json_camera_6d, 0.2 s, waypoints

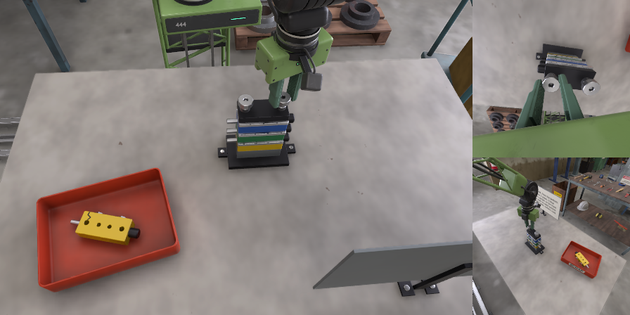R 86 -105 623, -3 53 85, -89 38 -27, 27. Base. Camera 638, 3 -53 -85
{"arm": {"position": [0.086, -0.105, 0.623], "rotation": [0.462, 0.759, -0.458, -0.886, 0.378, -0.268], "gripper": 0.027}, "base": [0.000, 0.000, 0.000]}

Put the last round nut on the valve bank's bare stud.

{"arm": {"position": [0.086, -0.106, 0.622], "rotation": [0.560, 0.712, -0.425, -0.828, 0.461, -0.318], "gripper": 0.042}, "base": [0.000, 0.000, 0.000]}
